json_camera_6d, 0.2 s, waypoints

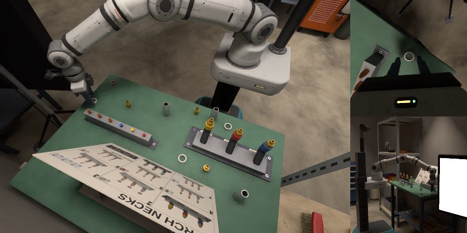R -379 -87 728, -1 54 84, -27 -81 51, 45. Base. Camera 609, 1 -54 -84
{"arm": {"position": [-0.379, -0.087, 0.728], "rotation": [-0.962, 0.228, -0.151, -0.274, -0.812, 0.515], "gripper": 0.045}, "base": [0.000, 0.000, 0.000]}

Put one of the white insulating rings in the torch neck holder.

{"arm": {"position": [-0.380, -0.080, 0.742], "rotation": [-0.962, 0.228, -0.151, -0.274, -0.812, 0.515], "gripper": 0.045}, "base": [0.000, 0.000, 0.000]}
